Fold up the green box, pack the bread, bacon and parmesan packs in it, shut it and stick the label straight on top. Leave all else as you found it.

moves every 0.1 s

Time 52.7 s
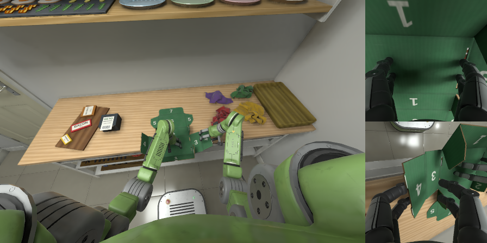C556 R538678342458590511409460488049t518467647i518533646m482533646r482466647e551638261 L480697333500600501401500486126t518574647i518426646m482426647r482574647e458640259

R471470518505502499500
R467474515503501499500
R464477513502501499500t501500500
R461481508501500499500
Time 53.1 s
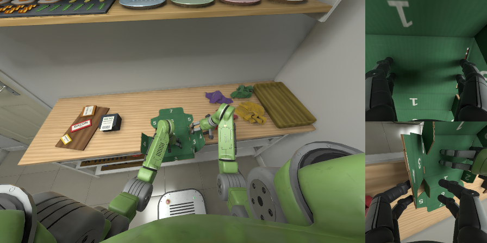C556 R525667348461591516408462488050t518467647i518533646m482533646r482466647e550636265 L480697333500600501401500486126t518574646i518426646m482426647r482574647e458640259

R458485503501500499500
R455490499500500499500 Lm500506502
R455496497500500499500 Li500505502
R465499497500500499500e493498502
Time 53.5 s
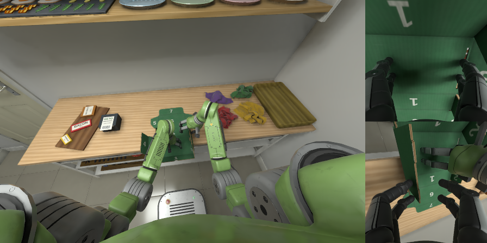C556 R507663347463591516407464487050t519466647i518533646m482533646r482466647e546636268 L481697333500600501401500486126t518574647i518426646m482426647r482574647e458640259

R482501499t499502499e497498500
R495501500e500499500
Re501501500
hold
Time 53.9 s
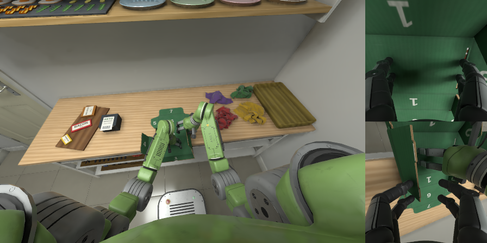C556 R504664346463591516407465488049t518467646i518533646m482533646r482467647e545636268 L480697333500600501401500486126t518574647i518426646m482426646r482574647e458640259

hold
R517493504500500497500t500500501i500496500m500496500r500504500
R535487507501499493500t500499500i500491500m500491500r500510500
R544485510502499489500t500501500i500498500m500498500r500502500
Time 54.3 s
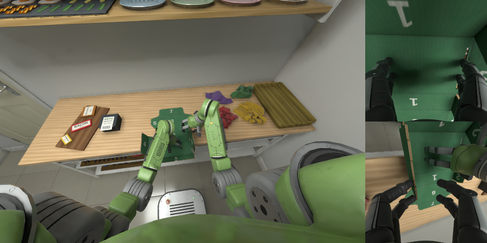C556 R514660348468593517405470486045t518466647i518528646m482528646r482472647e546634268 L481697333500600501401500486126t518574647i518426646m482426646r482574647e458640259

R540491514501500486500t500509499i500491498m500491498r500509498 Lm500507502
R517507523499500486500t500511498i500491497m500491497r500509497
R493524532497499488500t500510498i500489497m500489497r500511497 Li500505503
R481533534495499490500t500509499i500490498m500490498r500511498
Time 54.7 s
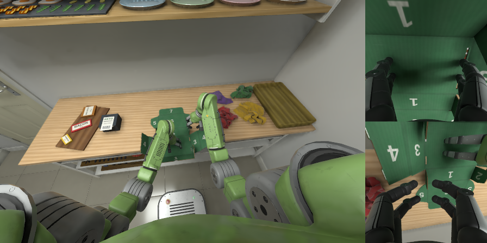C556 R519665358485598515402487486024t518478645i518518644m482518644r482481644e544631277 L480697333500600501401500486126t518574647i518426647m482426646r482574647e458640259

R481534530495500491500t500498502i500504503m500503503r500497503 Lm500507503
R487534519496500494500t500499502i500504503m500504503r500496503 Lt499493503r500492502
R494533509497500497500t500511497i500485495m500485495r500515495 Li500506502
R499532504497500499500t500501501i500501501m500502501r500499501
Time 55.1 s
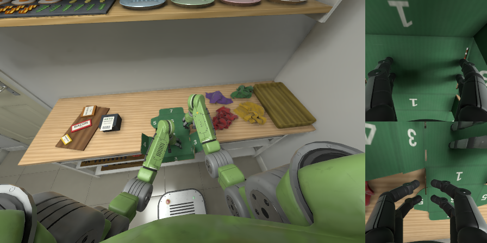C556 R515679364492599508401493486012t518484645i518512644m482512644r482487644e540631286 L481697333500600501401500486126t518574647i518426647m482426646r482574646e458640259

R500529502498499500500t500499501m500504501r500496501
R500520501 Lr500492503
R500509501500500500500 Li500505501
hold
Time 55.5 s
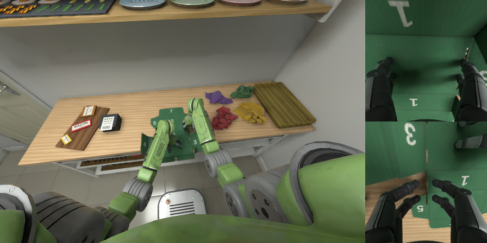C556 R515685364492599506401493486025t518479647i518520647m482520646r482479646e540632286 L481697333500600501401500486126t518574647i518426647m482426647r482574646e458640259

Lt499494502
Rt500503500i500497500m500498500r500503500
R499501501t500505500i500494500m500496500r500505500
R499503501t500505500
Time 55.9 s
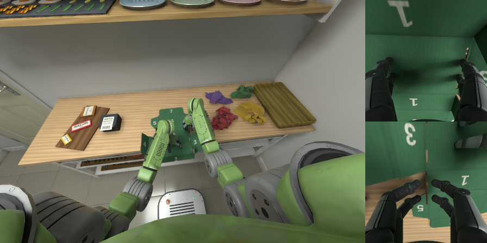C556 R515686364492599507401493486018t518483647i518517647m482518646r482482647e540632286 L481697333500600501401500486126t518574647i518426646m482426647r482574646e458640259

R500504501t500505500i500494500m500496500r500505500 Lr500492504
R500504501t500505500i500494500m500496500r500505500
R500503501t500505500i500494500m500496500r500505500 Lt500495502
R499503501t500505500i500494500m500496501r500505500 Lr500492503
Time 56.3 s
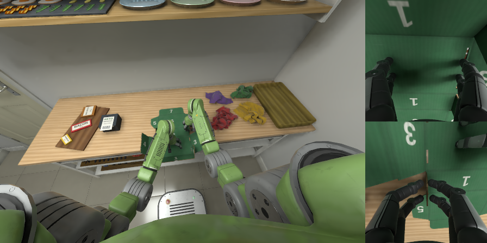C556 R515687364492599507401493486005t518489647i518511647m482514646r482488647e540633286 L481697333500600501401500486126t518574647i518426646m482426647r482574647e458640259

Rt500505500i500494500m500496501r500505500 Lm500506503
Rt500505500i500494500m500495500r500505500 L498511497
R500501500t501500500i500499500m500494500r500505500 Lt499495501
Ri500499499m500494500r500503500 Lm500506502r500492502
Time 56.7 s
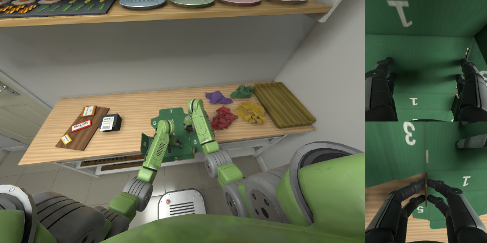C556 R515687364492599507401493486001t518491647i518508648m482509647r482492647e540633286 L481697333500600501401500486126t519574647i518426646m482426647r482574647e458640259

Rt500503499i500495498m500498499r500502499 L498510497
Rt500516493i500477489m500482490r500520490 L499508497i500505502
Rt500527485i500462475m500467477r500536476 L499501497
R499500502t500533477i500454462m500458465r500544464 L499495499
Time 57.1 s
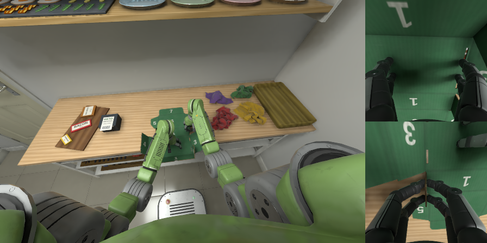C556 R515687363492599506401493486000t519494646i518506647m482506646r482494646e540633285 L480697332500600500401500487126t518572647i518428647m482428647r482571647e458640258

R498500509m500459466r500543465 L498494507i500504502r500494502
R498499517500500500500m500459467r500542466 L498496516t500501500i500500501m500502500r500498500
R498499522r500541467 L497498521t501504499i500497499m500496498r500505498
R497499523 L497500523i500496498m500495498r500507498
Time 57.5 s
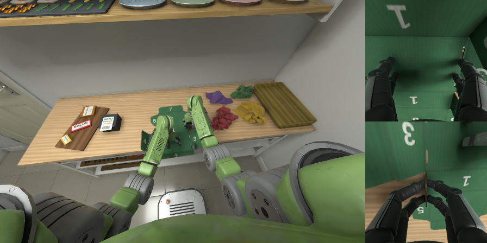C556 R514687369492600506401493486000t518494646i518506647m482506645r482494646e539630291 L480695337500600500401500487126t518571647i518429648m482431648r482568648e459638263

R497500522 L497500523
R497499522 L497499522i500498499m500497499
R497499521 L497499521500500500500
R497499522 L497499522
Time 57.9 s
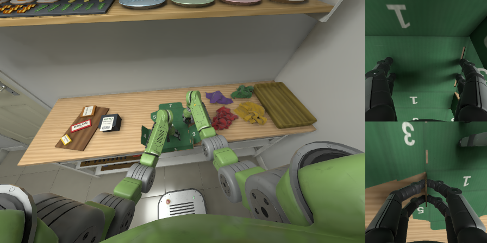C556 R513687380492600506401493486000t518494646i518506647m482506645r482494646e537625300 L478696348500600499401500487126t519574647i518426646m482426647r482574647e460635272

R497499522 L497499522
R498499520501501500500 L498500521
R499499512 L503502517
R500499504 L507505511
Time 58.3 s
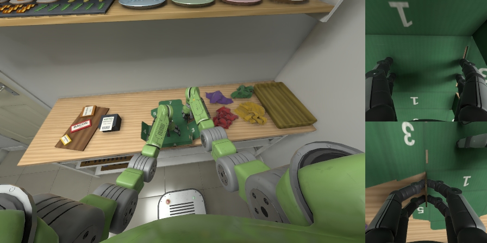C556 R512687387492600506401493486000t518494646i518506647m482506645r482494646e536620307 L478696355500600499401500487126t519574647i518426646m482426647r482574647e462631280

L507509505
L503512500
L500512498
Ri500455462m500460469
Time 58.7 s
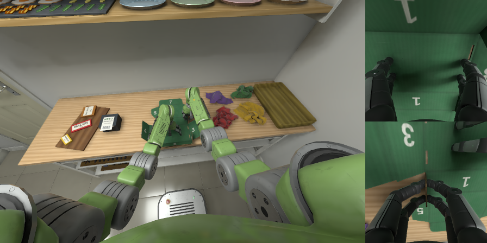C556 R512687388492599507401493487000t518494646i518506647m482506645r482494646e535620309 L480698359500600500401500487126t519576646i518426647m482426647r482576646e462630284

Lr500497501
Lt499497501
Lr500496501
Rt500498498i500489493m500489494r500510495 Lt499496502r500496502
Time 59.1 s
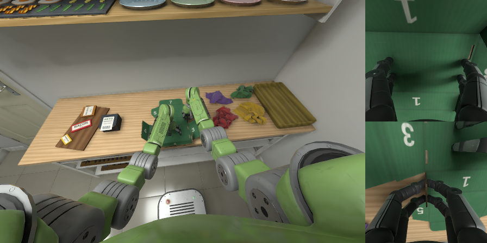C556 R512687388492599507401493487000t518494646i518506647m482506645r482494646e535620309 L480698359501600500401501487126t519576646i518426647m482426647r482576645e462630284

Rt500487498i500508499r500510494 Lr500495502
Rt500489496 Lt499495502
Rt500489496i500508499
Rt500482501i500511500m500489494r500511494 Lt499495502r500494502
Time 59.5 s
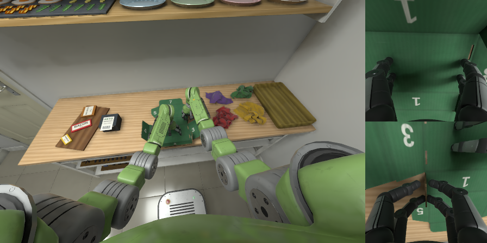C556 R512687388492599507401493487017t518481642i518514645m482507645r482493645e535620309 L480697359500600500401500487126t519576646i518426646m482426646r482576646e463630284

Rt500486504i500514502
Rt500492504i500515502 Lt499494502r500494502
Lr500494503
hold
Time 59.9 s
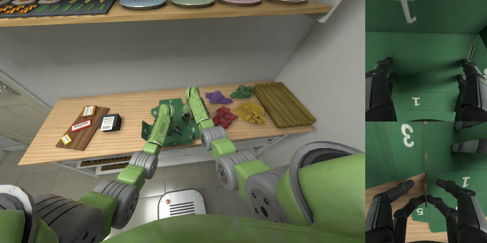C556 R512687388492599507401493487043t518469646i518528647m482507645r482492645e535619309 L480697359500600500401500487126t519575646i518426646m482426646r482575646e463630284

Lt498494503m500500501
Lt498493503r500493503
Li500500501
Lr500493503
R497500499499500498500
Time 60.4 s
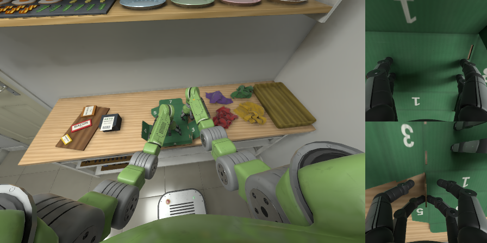C556 R512687388493599507401493487044t518470646i518530647m482506645r482492645e535619310 L480697359500600500401500487126t518575647i518426647m482425647r482575647e463630284

R492498497497500494500 Lt499493502
R492496492497499493500
R496493486498499496500
R501493482 Lr500492503
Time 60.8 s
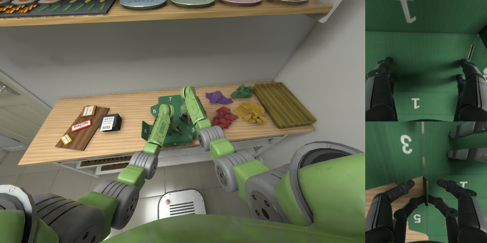C556 R510685385499600504401500486044t518470646i518530647m482507645r482492645e533618309 L480697359500600500401500487126t518575646i518425647m482425647r482575647e463630284

R504494479498500500500 Li500501500m500501500
R505496478 L501512498m500501499r500492502
R505500478
R504503478 Lt499492503i500501500
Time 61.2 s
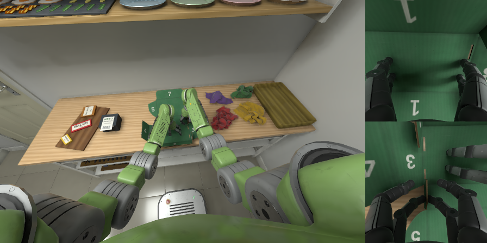C556 R512683376499600503401500486044t518470646i518530647m482507645r482492645e535623301 L480697359500600500401500487126t518575646i518425646m482426646r482575646e463630284

R504506478498500499500
R505509479 Lm500501501
R505511480498500500500 Li500502500
R505514481498500500500 Lr500491503
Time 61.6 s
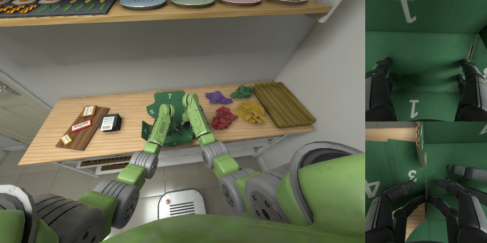C556 R514686368500600502401500486044t518470646i518530647m482507645r482493645e536628294 L480697359500600500401500487126t518575646i518425646m482425646r482574646e463630285

R505516482 Li500502501m500502501
R503514486498500500500 Lt499491503
R502509493
R501504498 Li500502501
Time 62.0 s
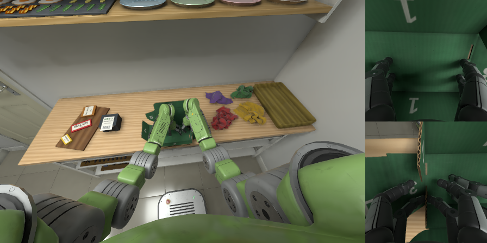C556 R514690364500600501401500486044t518470646i518530647m482507644r482493645e538631290 L480697359500600500401500487126t518575646i518425646m482425646r482574646e463630285

hold
Lm500503502r500491504
R501501500 Li500503502
R501499502499501500500
R501498503 L501500496503500500500
L501478493508500501500t499491503
